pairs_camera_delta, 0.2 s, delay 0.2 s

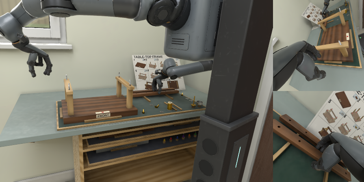R 142 -2 1324, -5 96 29, -38 -29 88, 43, tips 17 17 123, 26 76 125, 6 76 125, -13 40 67. L -432 -82 863, -4 96 28, -53 22 -82, 45, tips 16 -16 124, 26 -77 125, 6 -77 124, -13 -41 66. Base. Camera 432, 4 -96 -29

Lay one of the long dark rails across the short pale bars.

R: position x=+2 y=+8 z=-3 rotation rx=-0.1 ry=+0.0 rz=+0.0 grip=-1 thumb thumb_x=+0 thumb_y=+0 thumb_z=+0 index index_x=+0 index_y=+0 index_z=+0 middle middle_x=+0 middle_y=+0 middle_z=+0 ring ring_x=+0 ring_y=+0 ring_z=-1 | L: position x=+0 y=+0 z=+0 grip=+1 thumb thumb_x=+0 thumb_y=+1 thumb_z=+0 index index_x=+0 index_y=+0 index_z=+0 ring ring_x=+0 ring_y=+0 ring_z=-1 | base forward=+0 left=+0 turn_left=+0.0
